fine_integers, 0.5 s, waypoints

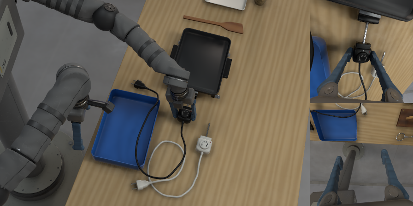R 399 -235 345, 0 0 -100, 7 -100 0, 124. L 722 26 44, 22 -1 -98, 97 -14 22, 55. Camera 638 -858 1597, -2 51 -86, 99 13 5
39941,-23509,34516,-31379,-1123,9,12400,72249,2642,4350,22574,19503,2446,5495

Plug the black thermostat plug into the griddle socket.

39937,-23512,34518,-31381,-1122,10,12400,72453,4199,4380,22555,19529,2446,4017
